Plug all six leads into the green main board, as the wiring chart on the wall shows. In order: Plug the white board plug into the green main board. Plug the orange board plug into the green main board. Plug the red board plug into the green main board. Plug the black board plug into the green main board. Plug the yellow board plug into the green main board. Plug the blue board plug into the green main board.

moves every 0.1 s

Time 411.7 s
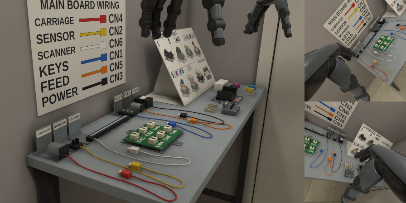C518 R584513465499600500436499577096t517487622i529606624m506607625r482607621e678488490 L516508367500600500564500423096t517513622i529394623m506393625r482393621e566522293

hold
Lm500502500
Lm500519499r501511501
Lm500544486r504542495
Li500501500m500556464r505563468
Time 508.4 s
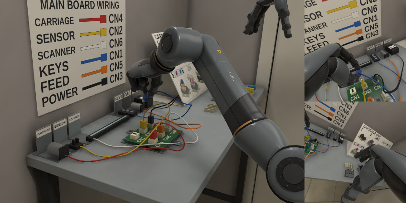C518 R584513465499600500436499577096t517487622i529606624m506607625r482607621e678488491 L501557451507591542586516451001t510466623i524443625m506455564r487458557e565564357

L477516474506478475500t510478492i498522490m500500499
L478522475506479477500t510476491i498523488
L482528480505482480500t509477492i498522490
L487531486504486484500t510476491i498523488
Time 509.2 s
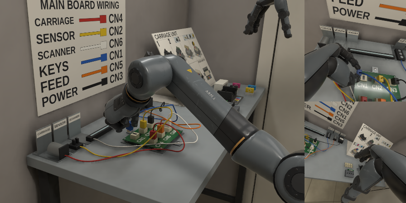C518 R584513465499600500436499577096t517487622i529606624m506607625r482607621e678488491 L489575438527576559596473490003t514468623i524442625m506455563r486457556e569566359

Lt505487496
L500499501500499500500
hold
L500500500t503486496i499514494
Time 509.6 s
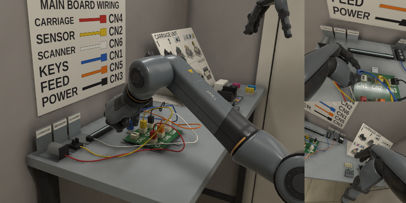C518 R584513465499600500436499577096t517487622i529606624m506607625r482607621e678488491 L489575438527576559596473491003t515468623i525442625m506455563r486457556e569566359

L500500500500501500500t503485496
L501501503501503497500i499515494
L502501506501506494500t503484495
L502503507501506494500i499516494
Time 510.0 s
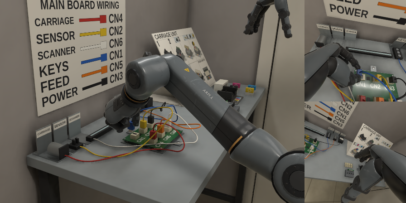C518 R584513465499600500436499577096t517487622i529606624m506607625r482607621e678488491 L490576439533574558594469486003t514468623i524442625m506455563r486457556e568565360

L503503508501505495500t504483495
L504504506501503497500i499517493
L503504504t505483495
L501505502i499518492
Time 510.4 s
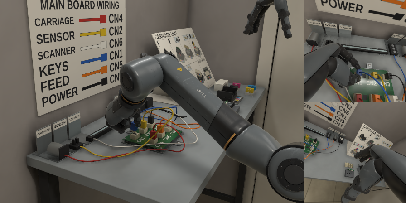C518 R584513465499600500436499577096t517487622i529606624m506607625r482607621e678488491 L491577442539572557592465481002t513468623i524442625m506455563r486457556e567564362

L500504500t505482494
L500504500t505481494
L500504500i499518492
L501505500t505480494i498519492
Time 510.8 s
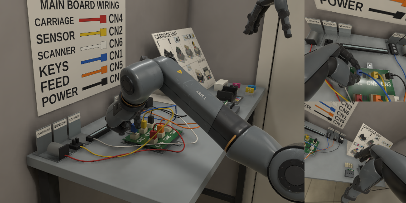C518 R584513465499600500436499577096t517487622i529606624m506607625r482607621e678488491 L492579442539572557592465481002t512468623i524443625m506455563r486457556e567564362

L501506500t506478492i498521490
Lt506475491i498523489
Lt507473490i498523489
hold
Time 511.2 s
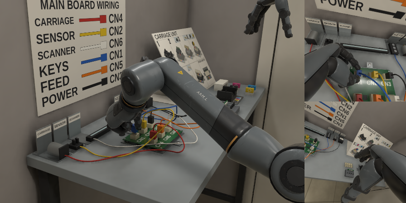C518 R584513465499600501436499577096t517487622i529606624m506607625r482607621e678488491 L492579442539572558592466481002t510468623i524444624m506455563r486457556e567565361

hold
hold
hold
hold
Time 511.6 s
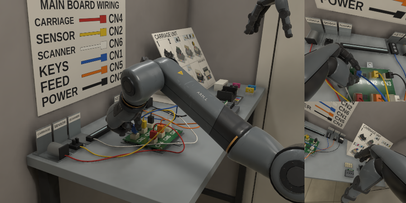C518 R584513465499600501436499577096t517487622i529606624m506607625r482607621e678488491 L492579442539572558592466481001t509468623i524446624m506455563r486457556e567565361

L499502501497498498500
L499501501494495495500t511473490i498520490
L499500501491492493500t512472489
L499500501490491493500
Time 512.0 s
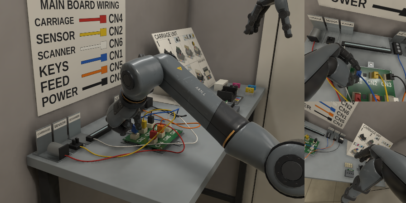C518 R584513465499600500436499577096t517487622i529606623m506607625r482607621e678488491 L492579442540574555591459490001t509468623i524446624m506455563r486457556e566563364

L498501502490492493500
L499504502491493493500t507482494i499514493m500500501
L499505502494495495500t507487497i499509496r500500501
L500506501496497497500t507492498i500504498m500500502r500501502
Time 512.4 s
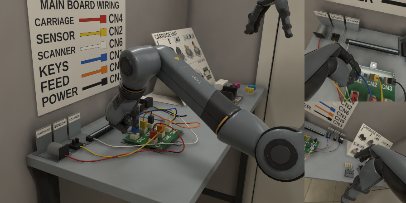C518 R584513465499600501436499577096t517487622i529606624m506607625r482607621e678488491 L491578442541576550587451504000t511462622i524452622m506455564r486457556e563559368

L500508501t507496500i500499501m500501503r500501503
L500509501m500501504r500501504
L501509501m500501504r500501504
Lm500500504
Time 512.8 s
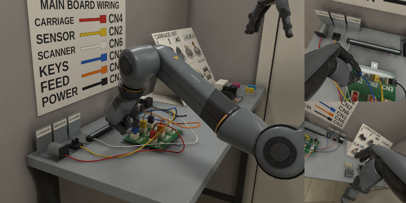C518 R584513465499600501436499577096t517487622i529606624m506607625r482607621e678488491 L491578442541577549587451505000t513465623i524451623m506456568r487459560e563558368

Lr500501502
hold
hold
L499507502
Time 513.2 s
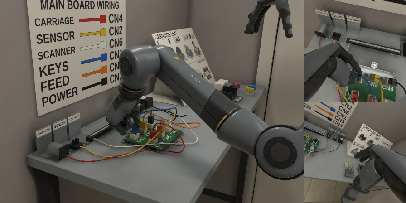C518 R584513465499600501436499577096t517487622i529606624m506607625r482607621e678488491 L492579442541577549587450505000t513466623i524451623m506456570r487459562e563558368

hold
L498506503
L497506503
L497505503
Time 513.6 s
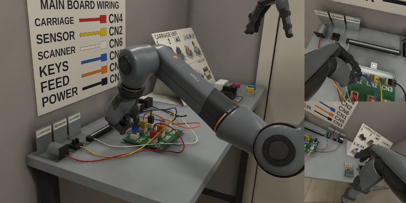C518 R584513465499600501436499577096t517487622i529606624m506607625r482607621e678488491 L491578443541577549587450505000t515467624i524450623m506456570r487460562e562558369

L497505503
hold
L499506502t502491498i500502499
hold
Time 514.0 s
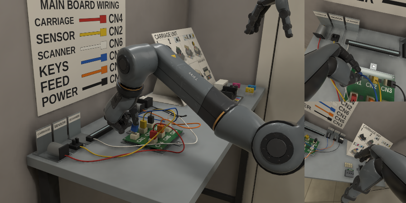C518 R584513465499600501436499577096t517487622i529606624m506607625r482607621e678488491 L490578443541577549587450505000t516467624i524450623m506456570r487460562e562557370

hold
hold
hold
hold
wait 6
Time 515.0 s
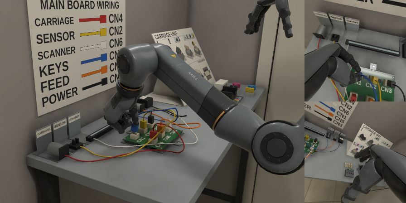C518 R584513465499600501436499577096t517487622i529606624m506607625r482607621e678488491 L490578443541577549587450505000t516467624i524450623m506456570r487460562e562557370

Lt499500500i500495501
Lt499500500
Lt500499500i500495501
Lt500498500i500495501
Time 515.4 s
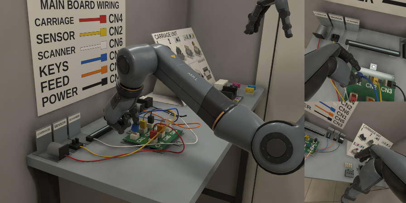C518 R584513465499600500436499577096t517487622i529606624m506607625r482607621e678488491 L490578443541577549586450505003t516471625i524445624m506456570r487460562e562557370

Li500494501
Lt500496499
hold
hold
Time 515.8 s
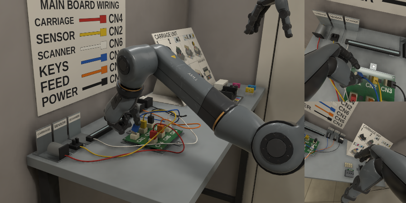C518 R584513465499600500436499577096t517487622i529606624m506607625r482607621e678488491 L490579444541577549586450505008t515472625i525440625m506456570r487460562e562557370

hold
hold
hold
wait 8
L498504500499503498500
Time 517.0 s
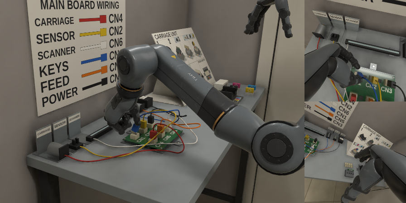C518 R584513465499600500436499577096t517487622i529606624m506607625r482607621e678488491 L490579443541577549586450505008t515472625i525440625m506456570r487460562e562557370

L497505500498506496500
L496505500497508495500
L497505501497508495500
L497505501498508495500
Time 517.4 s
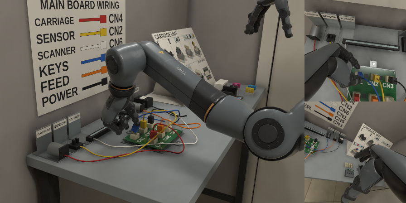C518 R584513465499600501436499577096t517487622i529606624m506607625r482607621e678488491 L490579443553575541583444497009t515473625i525440625m506456570r487460562e558552372

L497505500498508495500
L497505500498508495500
L497505501498507495500
L498504500498505497500
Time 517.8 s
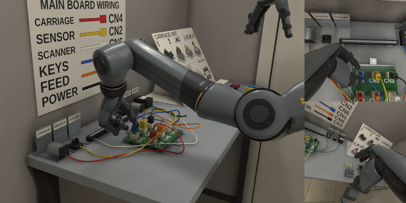C518 R584513465499600501436499577096t517487622i529606624m506607625r482607621e678488491 L489580443562571533577438489009t515474625i525440625m506456570r487460562e554545376

hold
L500504500
hold
hold
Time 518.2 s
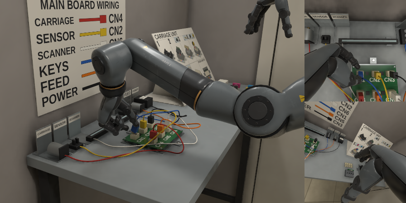C518 R584513465499600501436499577096t517487622i529606624m506607625r482607621e678488491 L489580443563571532577437489009t515474625i525440625m506456570r487460562e554543376

hold
hold
hold
hold
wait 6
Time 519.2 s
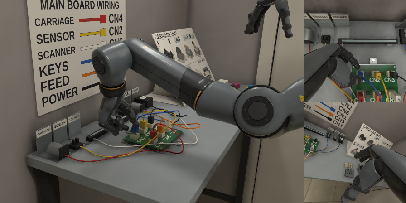C518 R584513465499600500436499577096t517487622i529606624m506607625r482607621e678488491 L489580443562571532577437489009t515474625i525440625m506456570r487460562e554543376

hold
hold
hold
hold
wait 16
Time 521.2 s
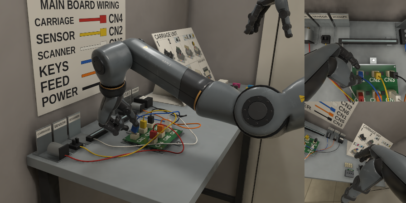C518 R584513465499600501436499577096t517487622i529606624m506607625r482607621e678488491 L489580443562571532577437489009t515474625i525440625m506456570r487460562e554543376

hold
hold
hold
hold
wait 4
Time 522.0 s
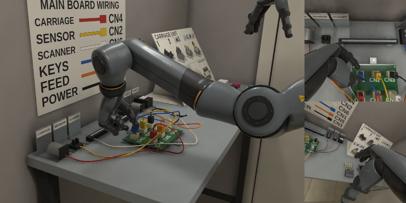C518 R584513465499600500436499577096t517487622i529606624m506607625r482607621e678488491 L489580443562571532577437489009t515474625i525440625m506456570r487460562e554543376

hold
hold
hold
hold
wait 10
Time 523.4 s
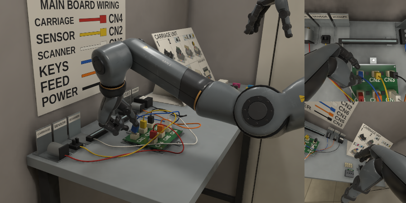C518 R584513465499600500436499577096t517487622i529606624m506607625r482607621e678488491 L489580443562571532577437489009t515474625i525440625m506456570r487460562e554543376

hold
hold
hold
hold
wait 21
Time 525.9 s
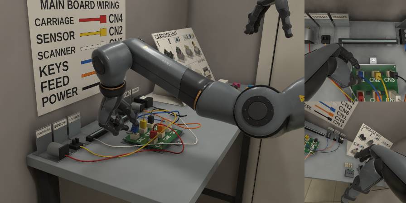C518 R584513465499600500436499577096t517487622i529606624m506607625r482607621e678488491 L489580443562571532577437489009t515474625i525440625m506456570r487460562e554543376

Li500503500
hold
hold
hold
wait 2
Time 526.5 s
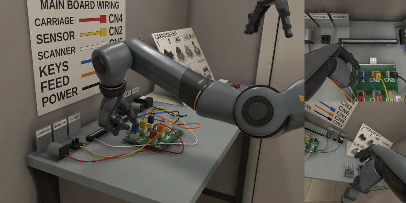C518 R584513465499600500436499577096t517487622i529606624m506607625r482607621e678488491 L489580443562571532577437489008t515474625i524443625m506456570r487460562e554543376

hold
hold
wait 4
L499505501500500496500
L499506501500500493500
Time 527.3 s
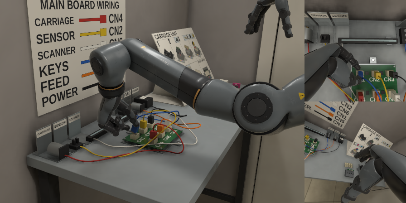C518 R584513465499600501436499577096t517487622i529606624m506607625r482607621e678488491 L489580443565569532575435488008t515474625i524443625m506456570r487460562e553542377

L499506501501499491500
L498506501501500491500
L498506501500500491500
L500505501500500492500
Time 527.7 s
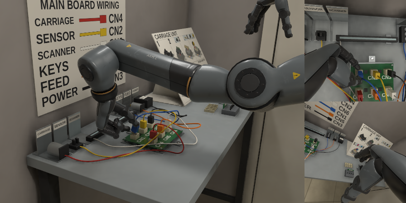C518 R584513465499600501436499577096t517487622i529606624m506607625r482607621e678488491 L490581444573560532566426487009t514475625i524443625m506456570r487460562e550532382

L502505503500501494500e494469511
L500504501500500496500e494469510
L497503498e497481505
L497503498e499494501
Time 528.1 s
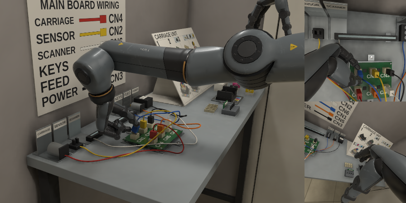C518 R584513465499600500436499577096t517487622i529606624m506607625r482607621e678488491 L490581444577555532561422487009t514475625i524443625m506456570r487460562e548521385

hold
hold
hold
hold
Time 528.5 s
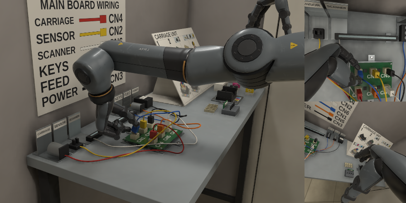C518 R584513465499600501436499577096t517487622i529606624m506607625r482607621e678488491 L490581444577555532561422487009t514475625i524443625m506456570r487460562e548521385

hold
hold
hold
hold
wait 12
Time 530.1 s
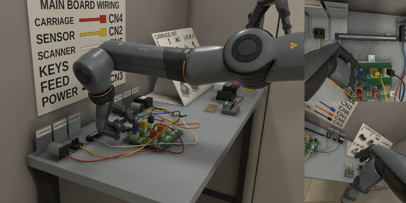C518 R584513465499600500436499577096t517487622i529606624m506607625r482607621e678488491 L490581444577555532561422487009t514475625i524443625m506456570r487460562e548521385

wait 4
Li499505498
hold
hold
Li500501500
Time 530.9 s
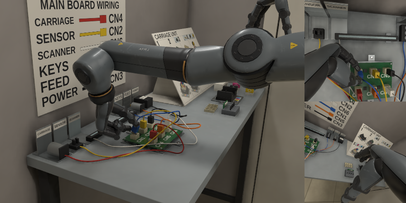C518 R584513465499600500436499577096t517487622i529606624m506607625r482607621e678488491 L490581444577555532561422487007t514475625i524447623m506456570r487460562e548521385

hold
hold
Li500501500
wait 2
L500503500i500501499e500509497
Le500515492
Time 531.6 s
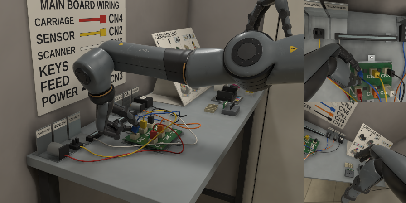C518 R584513465499600500436499577096t517487622i529606624m506607625r482607621e678488491 L490581444577555532561422487007t514475625i524447623m506456570r487460562e548522385

L501503499i500500499
L501503499
L501503499
L501503499i500501500
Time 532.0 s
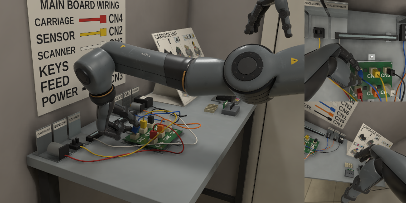C518 R584513465499600500436499577096t517487622i529606624m506607625r482607621e678488491 L490581443577556532562422487007t514475625i524447623m506456570r487460562e548527381

hold
hold
hold
L500503500
hold
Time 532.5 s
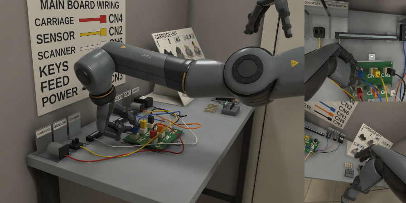C518 R584513465499600500436499577096t517487622i529606623m506607625r482607621e678488491 L490581443577555532562422487007t514475625i524447623m506456570r487460562e548528381

L501503500499500499500
L502504501499501497500e500484508
L502504501498501497500e499478509
L500502499498499498500i500500501e498481506
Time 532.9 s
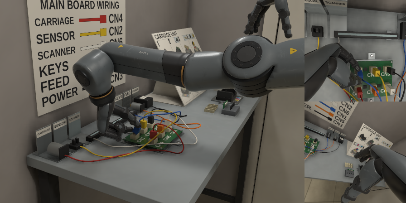C518 R584513465499600500436499577096t517487622i529606624m506607625r482607621e678488490 L491582443579554530559420487007t514475625i524447623m506456570r487460562e548523383

L501502499e497487502
L501503497499499498500i500501501e499493497
Li500501500
Li500502499
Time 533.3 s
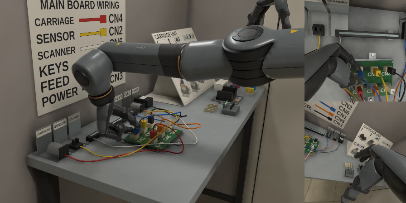C518 R584514465499600500436499577096t517487622i529606624m506607625r482607621e678488491 L491581443579553531558419489006t514474625i524447624m506456570r487460562e547519383

Li500499500
hold
hold
hold
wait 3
